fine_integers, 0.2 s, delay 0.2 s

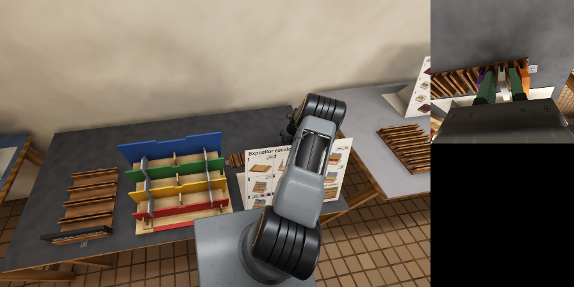R 510 -298 59, -1 -1 -100, 0 -100 1, 28. Base. Camera 12 154 848, 57 -10 -81, -17 -99 0
51028,-29779,5902,31358,-68,-84,2753,0,0,0

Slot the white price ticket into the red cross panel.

51031,-29780,4392,31350,-67,-66,2753,6,2,0
